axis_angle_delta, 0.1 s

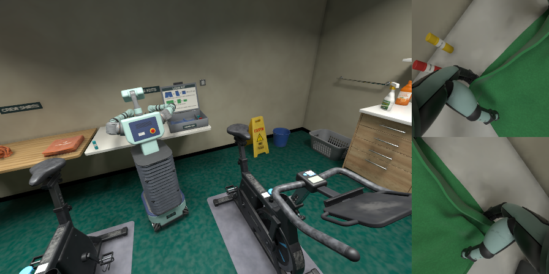R 592 -208 39, -43 10 -90, 87 -22 -44, 60, tips 13 3 104, 18 76 105, 4 74 105. L 652 -6 42, -30 8 -95, -92 26 31, 61, tips 13 -4 104, 18 -78 105, 4 -78 104. Base. Camera -1475 214 822, 78 -43 -46, -52 -85 -8

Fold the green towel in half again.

right position: 0.1 -0.1 0.0; gripper: 6.0; thumb: 0.0 -0.1 0.0; index: 0.0 0.1 0.0; middle: 0.0 0.1 0.0
left position: 0.2 0.0 -0.1; gripper: 6.5; thumb: -0.1 0.2 0.0; index: 0.0 0.1 0.0; middle: 0.1 -0.5 0.0
base: 0.0 0.0 0.0
